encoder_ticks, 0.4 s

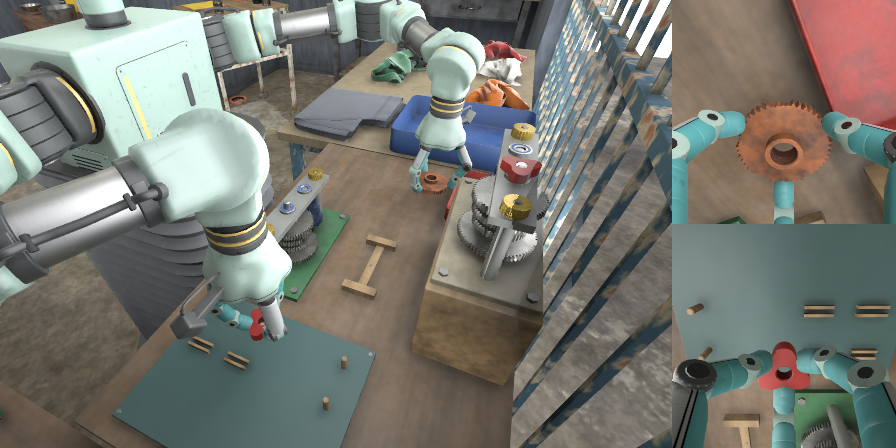R joints 103 54 -96 118 -117 110 60, 429 -263 102, 1 0 -100, -85 53 -1, 21, tips 0 -18 145, 16 9 146, -16 9 146. L joints 100 32 -103 83 -112 100 20, 568 195 62, -1 0 -100, 100 3 -1, 68, tips 0 42 146, 36 -21 146, -36 -21 146. Torso joints 257. Base. Camera 620 -465 494, -29 69 -66, 93 37 -2
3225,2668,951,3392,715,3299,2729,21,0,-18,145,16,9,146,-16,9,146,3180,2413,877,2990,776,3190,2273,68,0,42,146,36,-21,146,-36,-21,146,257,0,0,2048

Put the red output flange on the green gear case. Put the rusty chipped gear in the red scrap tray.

3255,2527,1037,3441,774,3354,2901,6,0,-1,137,-6,-4,132,5,-3,133,3165,2282,841,2603,825,3213,1948,53,0,23,141,12,-7,138,-12,-7,138,257,0,0,2048
